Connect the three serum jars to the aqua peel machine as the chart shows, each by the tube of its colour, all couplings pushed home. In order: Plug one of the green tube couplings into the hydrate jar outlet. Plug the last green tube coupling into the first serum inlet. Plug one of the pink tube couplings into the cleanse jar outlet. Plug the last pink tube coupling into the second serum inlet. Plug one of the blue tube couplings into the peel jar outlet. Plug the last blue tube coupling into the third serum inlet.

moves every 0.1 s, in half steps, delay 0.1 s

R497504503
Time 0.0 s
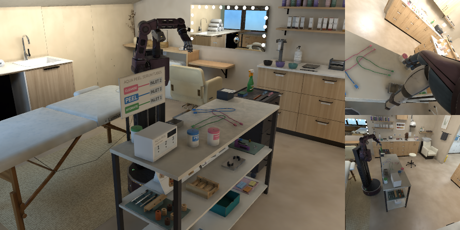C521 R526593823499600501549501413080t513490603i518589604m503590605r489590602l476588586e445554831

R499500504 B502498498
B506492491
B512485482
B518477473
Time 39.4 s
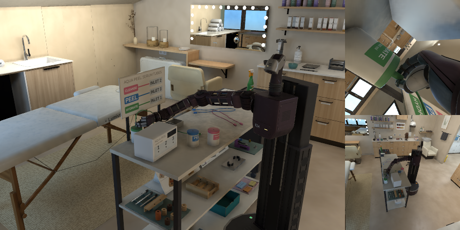C521 R444685695400507495504496400008t511531603i519552605m504552605r491536547l482535543e547654723

R498518502503500497500t504516494
hold
hold
hold
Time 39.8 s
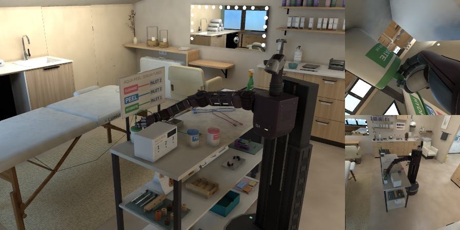C521 R444685695400507495505496400008t510532603i519553605m504552605r491536547l482535543e546654722

hold
R499512504
R499508506
R497508503
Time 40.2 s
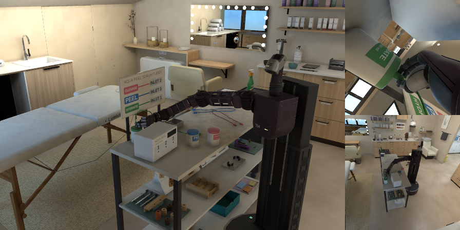C521 R444685695400508495505496400008t510532603i519553605m504552605r491536547l482535543e546654723

R496510501
R500510502
R505512505
R503510505
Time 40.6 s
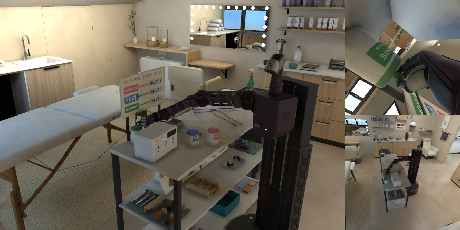C521 R444685696400508495505496400008t511532603i519553605m504552605r491536547l482535543e547653723

R500510502
R498522502
R499532504t503515494
hold
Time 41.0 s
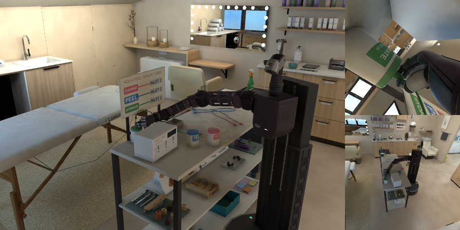C521 R444686696400507495505495400008t509532603i519553605m504553605r491536547l482535543e546654722

R499526504
R497522505
hold
hold
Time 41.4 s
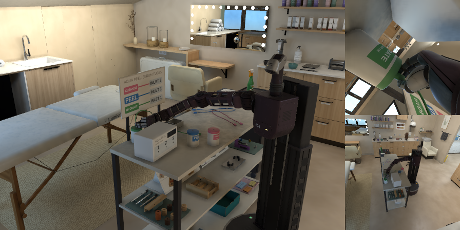C521 R444686695400507495505495400008t508533603i519553605m504554605r491536547l482535543e546655722

hold
hold
R500508502t503507497i500495498m501495498
R502496498t500499500i500499500m500499500
R502494498t500498500i500502500m500502500
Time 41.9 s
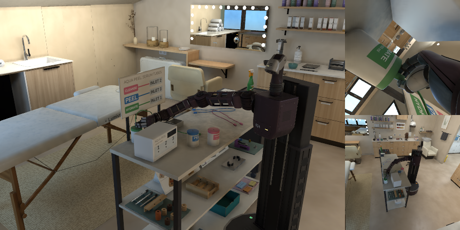C521 R444686696400508495504496400009t509532603i519554605m504554605r491536547l482535543e547653723

R502496498t499496500i499504500m500505500
Rt500492501i500505500m500507500r500500501l500500501
R507496497t502490501i500505500m501506500r501497503l501498502
R517492497t503493501i501501500m501501500r500498505l500498504
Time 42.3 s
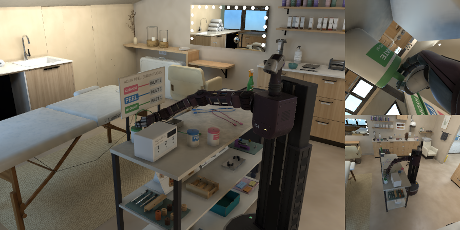C521 R445685696400509496504497400022t509524604i519559606m504560605r491535548l482534544e548652725

R531486500t503496501r500499503l500499503
R547464502r500500502l500500502
R557442502m501499500r500501503l500501503
R551434501t501500500
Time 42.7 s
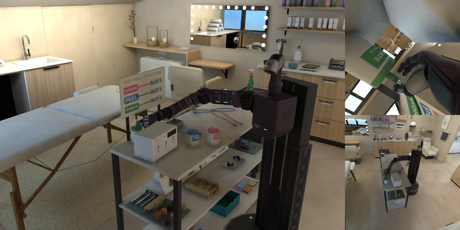C521 R451681696400509496504497400026t512520604i520559606m505559605r492534551l482533547e555648734

R537444500r500501503
R519466498r500500502
hold
R502498498r500499501l501499500
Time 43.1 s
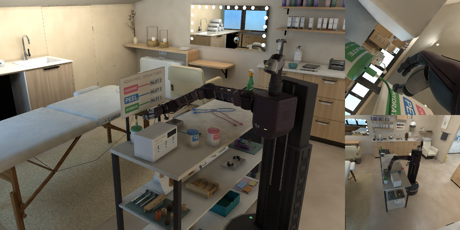C521 R457671696400509496504497400025t512521604i520558606m506559605r492535555l482534549e560645739

Rl501499501
hold
R497506497
R488520497
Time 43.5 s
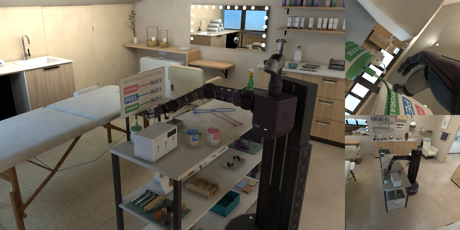C521 R457672696400508496504497400025t512521604i520558606m506559605r492534556l482533550e560645739

R476538497
R464552496
R456552497e450520446
R456536495
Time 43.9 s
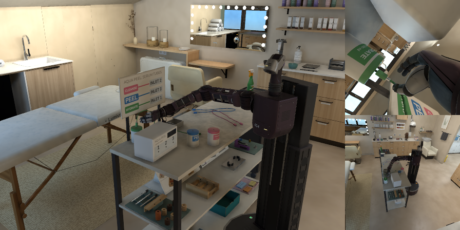C521 R449682696400509495505497400025t512521604i520558606m506559605r492534556l482533550e553649731

R462518496
R474510497
R486504499t500503500i500497500m500498500
Rt501510498i499494499m500495499r500500498l500500499
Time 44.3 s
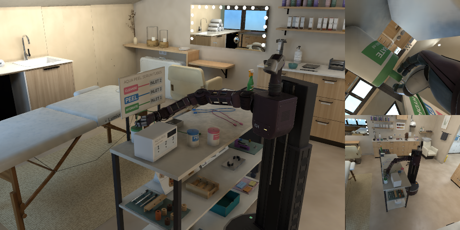C521 R444684696400509495505497400024t512521604i520558606m506558605r492534556l482533550e547651724

Rt500504500i500494500m500495500r499500500l500500501
Rt500503500i500495500m500495500r500500501l500500501
Rt500501501i501496500m500496500r500500501l500500501
Ri500495500m500495500
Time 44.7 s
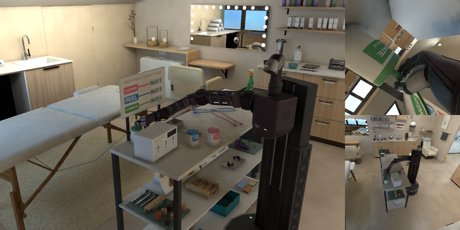C521 R444684696400509495504497400013t513526604i520551605m506552605r492534556l482533550e547651724

Rt500503500i500495500m500495500
Rt500504500i500495500m500496500
Rt499500500i500499500m500495500
R502498498m500495500
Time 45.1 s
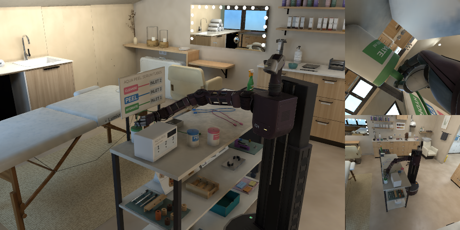C521 R444684696400509495504497400007t513527605i520549606m506546605r492534556l482533550e547651724

Rm500495500
Rt501507498i499495498m500499499l500500499
Rt501514496i498491497m499497497r500500498l500500498
Rl501500498
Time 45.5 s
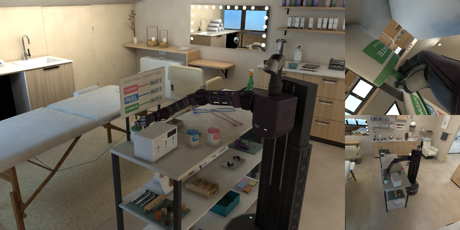C521 R444684696400509495504497400003t513529604i520548606m505543604r492534555l482533550e547651724

Rt501509498i499493498m500499499r500500497l501500498
Rt501507498i499492497l501500498
Ri499491497r500500498
Rt501508498i498490497m500498500r500500498l500500498
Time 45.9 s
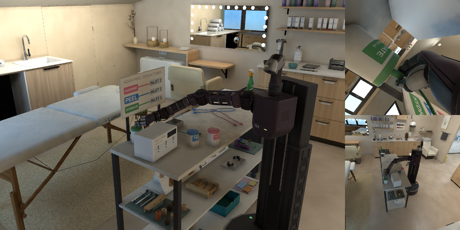C521 R444684695400509495504497400001t512531604i521548606m505543603r492534553l483533547e547651724

Rt502510496m499497499r500500498l500500498
Rt501509497i498492497m500498499
Rt500503499i499497499m500500499r500500501l500500501
Rt500498500i500501499m501502500
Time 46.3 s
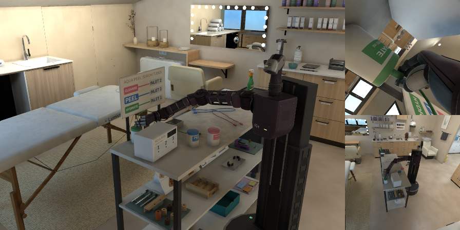C521 R444684696400509495504497400001t512532604i521548606m505542603r492533551l482533546e547651723

Rt500496500i500503499m500504500
Rt500495500i500505499m500506500
Rt500489500i501511499m500516501r500500501l500500501
Rt500492501i499510500m500517502r500500502
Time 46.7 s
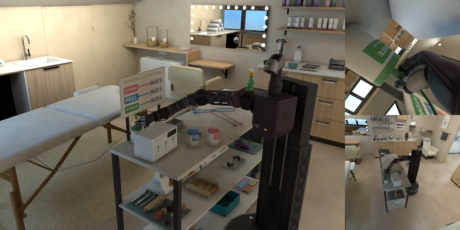C521 R444684696400509496504497400013t512526604i521554605m505549603r492533552l482533547e547651724

Ri499506501m500511502l500500501
Ri499501500m500503501r500500502l500500501
Rl500500501
Ri500498500l500500501
Ri500499500m500499500l500500501
hold
Rl501500501
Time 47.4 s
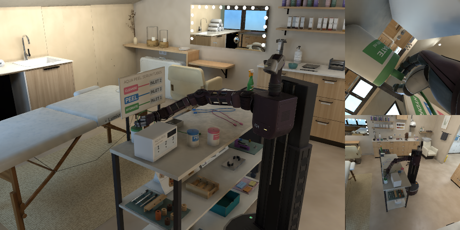C521 R444684696400509495504497400025t512520605i520558605m505558605r492533555l482533550e547651724

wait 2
R505496497
Rt501502499
R505496497t501507499i499498500m500498500
Rt500505500i500496500m500496500
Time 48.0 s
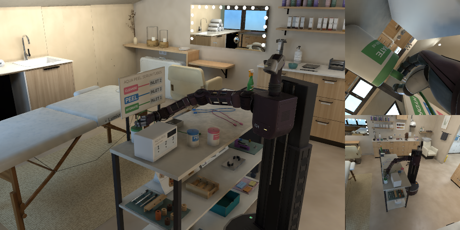C521 R444684695400509495504497400023t513522604i520558605m505558605r492533555l482533550e547651724

Ri500496500m500495500
Rt500503500i500496500m500495500
Rt500504500i500496500m500495500
Rt500504500i500496500m500495500
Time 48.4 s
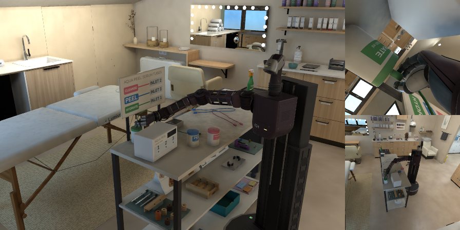C521 R444684695400509496504497400011t513528604i520552605m505551605r492533555l482533550e547651724

Rt500504500i500495500m500495500
Rt500504500i500495500m500495500
Rt500499500i500495500m500495500
Rt500499500i500500499m500495500
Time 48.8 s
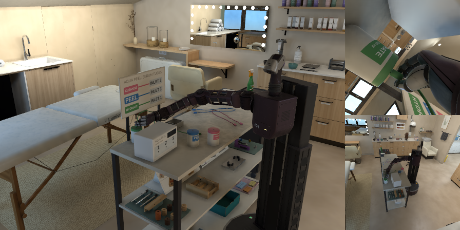C521 R444684695400509495504497400006t512529605i520549606m505546605r492533555l482533550e547651724

Rt500505499i499497499m500499500
Rt501515496i499494498m500497498r500501499l500500499
Rt502521492i498490497m499494496r500500497l500500498
Rt503521491i498488495m499493495
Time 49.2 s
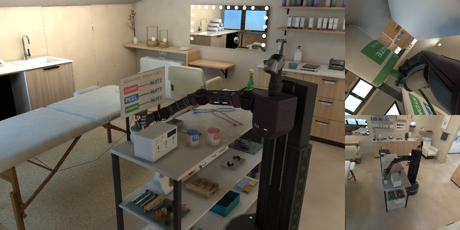C521 R444684695400509495504497400000t512534604i520549606m505543604r492534554l482533549e547651724

Rt503517492i497486494m499493496l501500498
Rt502512495i498492497m500496498r500500498l501500498
Rt501506498i499495499m500499500r500500498
Rt501504499i499497499r500500498l500500498
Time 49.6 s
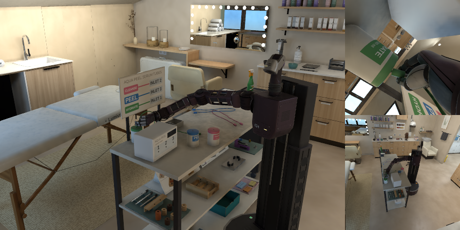C521 R444683695400508495504497400000t513537603i520546605m505542603r492534551l483533547e547651724

Rr500500498l500500498
Rr500500498
Ri499496499m500499500r500501498l500500498
hold
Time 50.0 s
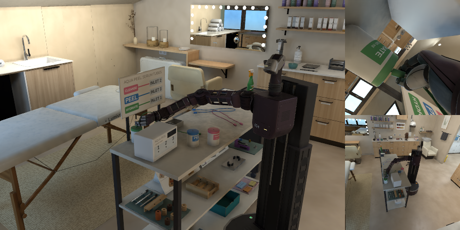C521 R444684695400509496504497400000t513535603i519546605m505542604r492534549l482533545e547651724

Rl500501499
Rr499501499
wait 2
Rt500501499i500499499m500503500r500500501l500500501
Rt500493501i501505500m501509501l500499503
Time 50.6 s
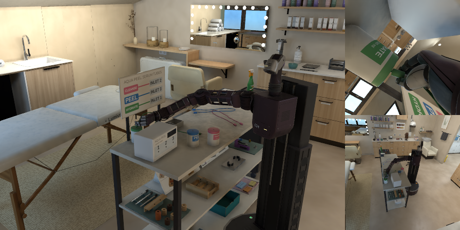C521 R444684695400509495504497400000t513535603i519546605m505543604r491535548l482534544e547651724

Rt500488501i501509500m501513501r500500505l500499506
Rt500488501i500510500r500499504
Ri500506500
Rt500497500r500500502
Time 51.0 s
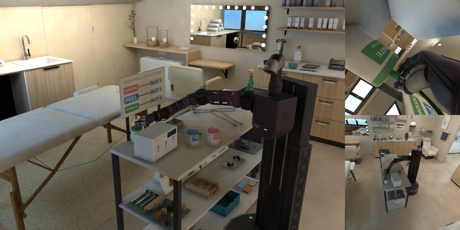C521 R444684695400509495504497400019t513523604i520556605m506555605r491534553l482533549e547651724

Rr500500502
hold
hold
Rr500500501
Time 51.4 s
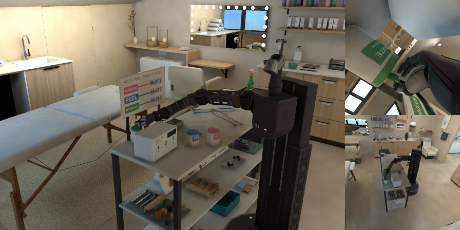C521 R444684695400509495504497400020t513523604i520556605m506555605r492534555l482533550e547651724

hold
R502500500t500499500m500501500
R502504502499500494500
R499508504501500486500
R499508504500500482500
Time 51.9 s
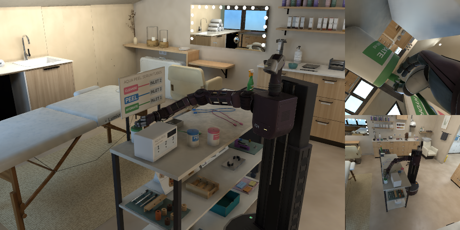C521 R444685696401513495504497400022t513522604i520556605m506556605r492534555l482533550e547651724

R499510504501500484500
R502506502500500490500
hold
R502498498
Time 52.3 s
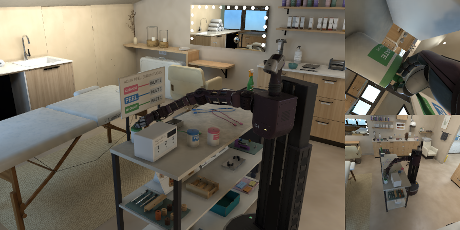C521 R443687697402521495504496400022t513522604i520556605m506556605r492534555l482533550e546650723

hold
hold
hold
hold
R500500500
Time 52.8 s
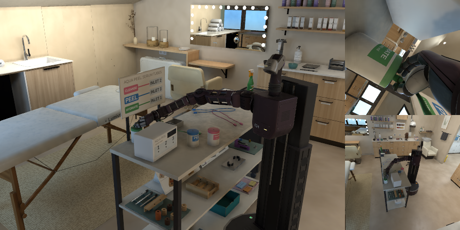C521 R443687697402521495504496400022t513522604i520556605m506556605r492534555l482533550e546650722

R498502502i500501500
Rt500506499i500499500m500497499
Rt500502500m500499500
Rt500507498i500497499m499497499
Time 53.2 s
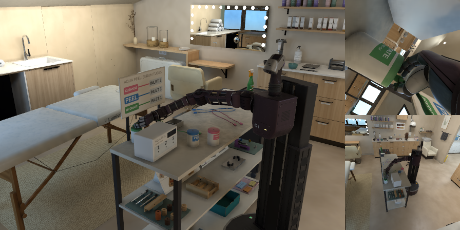C521 R443687697402521495504496400018t513525604i520556605m506555605r492534555l482533550e545650721

Rt500502501i500497501m500497501
Rt500503501i500497501m500496501
Rt500496501i500502501m500496501
Rm500495500
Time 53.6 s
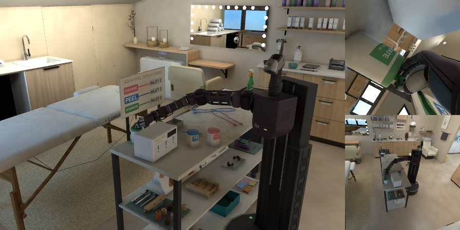C521 R443687697402521495504496400014t512526605i520554606m505551606r492534555l482533550e545650721

Rm500494500
R502498498m500494500
Rm500494500
Rt500502499i500498499m500498499
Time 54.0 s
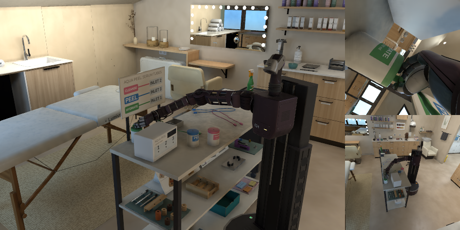C521 R443687697402520495504496400016t513522605i520556606m505545606r492534555l482533550e545650721

Rt501509499i499494499m500497498
Rt501512497i499493498m499496497r500500498l501500498
hold
Rt500509497m499494497r500500498
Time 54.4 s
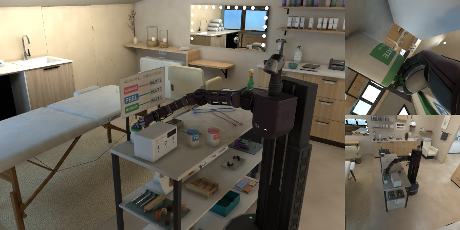C521 R443687697402520495504496400009t513526604i519551604m505545605r492534554l482533548e545650721

Rt500510497i500497499m500494497r500500498l501500498
Rt500512497i500495499m500493497r500500498
Rr500500498l500500498
Rt500512496i499495499r500500498l500500498
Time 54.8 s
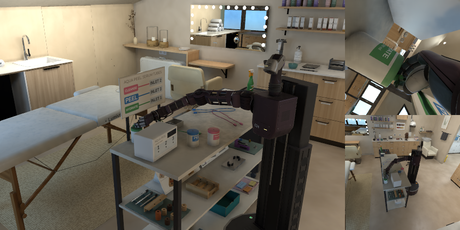C521 R443687697402520495504496400007t514528604i520551605m505544605r492534552l483533546e545650721

Rt501513495i499494498m500492496r500500498
Rr500500498l500500498
hold
Rt500514495i499493498m498492496r500501498l500501499
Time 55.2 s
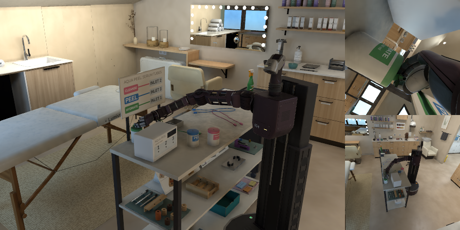C521 R443687697402520495504496400007t515528604i520551605m507543605r492534549l482533544e545650721

Rt499513496i498494498l500501499
R502496498
R502488498m500494497r500501499l500501499
R504472499
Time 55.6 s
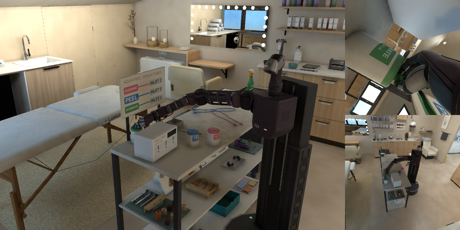C521 R443686697402521495504497400005t514529604i520552605m504541604r492535548l482534543e545650722

R511458498500500502500
R522448501501500504500
R535440501500500508500
R543438501500500510500t501513496i499492498r499501499
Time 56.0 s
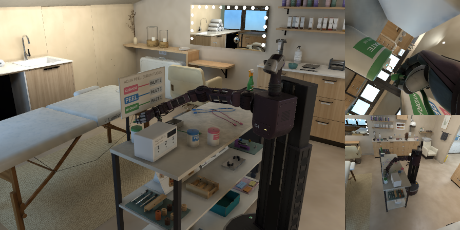C521 R446677697402518496504497400004t514529603i519552605m505539604r492535547l482535543e550645729

R547438502499500512500
R541448501500498510500t501515495i499491498m499495498
R529464500500498508500t501517494i499489497m499494497
R516480499t501518493m499493496
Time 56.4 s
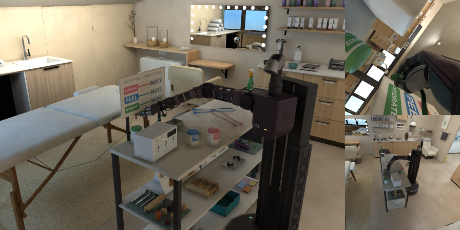C521 R454666698401511495504497400001t513531603i521552606m505537603r491536547l482535543e558644737

R506492499500500502500t501512496i498490497m500497498
R503496497t501512496i498490497m500497499
hold
hold
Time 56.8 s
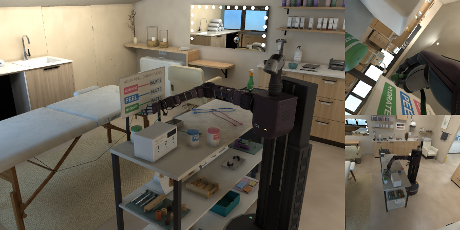C521 R454666698401510495504497400001t513531604i521552606m505537603r491536547l482535543e559644738

hold
B499500500
B494499502
B486497505
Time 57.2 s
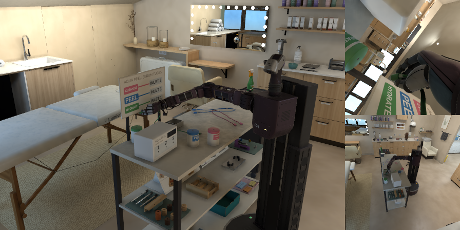C521 R455666698401511495504497400001t513530604i521552606m505537603r491536547l482535543e560644739

B477495508
B468494511
B459492513
B452491516
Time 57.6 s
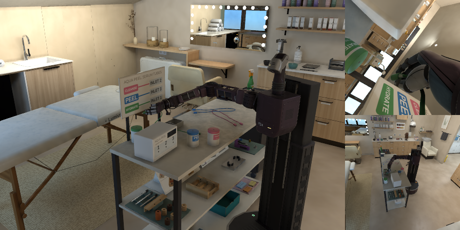C521 R463666701401510492507497400001t513530604i521552606m505537603r491536547l482535543e567644745

B446489518
B441488520
B437487521
B434487522
